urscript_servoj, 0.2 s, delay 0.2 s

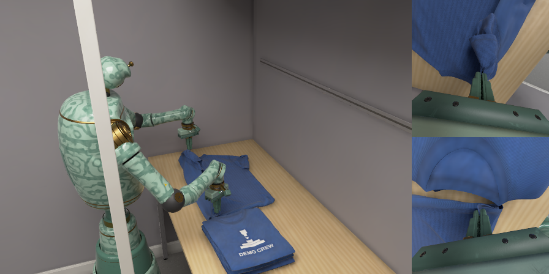R joints 34 23 -45 86 76 -115 139, 446 -177 53, -1 0 -100, -88 -47 1, 3. L joints 35 41 -30 91 93 -126 -12, 465 341 140, 1 0 -100, -98 -17 -1, 2. Torso joints 428. Base. Camera -16 -1559 1072, 27 87 -41, 95 -31 -4
servoj([0.5979, 0.4017, -0.7888, 1.5007, 1.3207, -2.0149, 2.4282]) # right
rq_move(248) # right
servoj([0.6073, 0.7093, -0.5158, 1.5944, 1.6230, -2.1942, -0.2163]) # left
rq_move(251) # left
set_torso([0.428])
set_base([0.000, 0.000, 0.0000])

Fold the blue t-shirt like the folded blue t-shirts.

servoj([0.5978, 0.4017, -0.7893, 1.5010, 1.3201, -2.0149, 2.4273]) # right
rq_move(254) # right
servoj([0.4565, 0.8360, -0.4753, 1.8224, 1.6956, -2.1878, -0.1147]) # left
rq_move(254) # left
